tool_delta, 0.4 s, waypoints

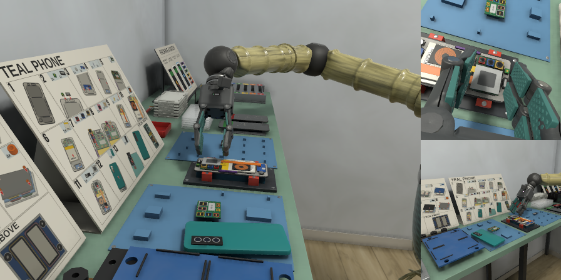R 16 271 733, -7 70 -71, -99 3 12, 48. Camera 338, 1 34 94, 100 -4 0

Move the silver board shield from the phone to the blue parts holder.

R494499506499500499500
